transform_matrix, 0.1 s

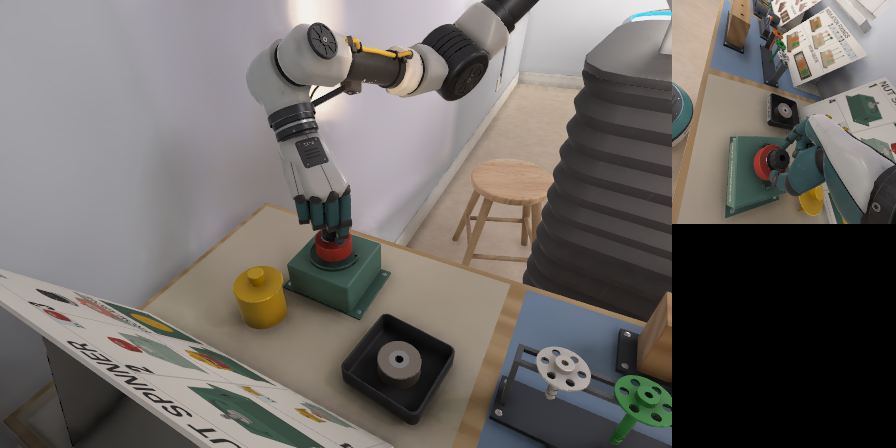R 528 -341 117, 0 -1 -100, 40 92 -1, 23, tips 15 20 124, 15 73 125, 6 43 74, -10 40 66, -21 39 60. Base. Camera 861 -9 486, -57 -55 -61, -65 76 -8
matrix: -0.919 0.395 0.004 0.528 0.395 0.919 -0.013 -0.341 -0.009 -0.011 -1.000 0.117; gripper: 0.023; thumb: 0.015 0.020 0.124; index: 0.015 0.073 0.125; middle: 0.006 0.043 0.074; ring: -0.010 0.040 0.066; little: -0.021 0.039 0.060
base: 0.000 0.000 0.000

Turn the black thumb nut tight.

matrix: -1.000 -0.012 0.001 0.529 -0.012 1.000 -0.006 -0.341 -0.001 -0.006 -1.000 0.118; thumb: 0.014 0.021 0.124; little: -0.021 0.039 0.059
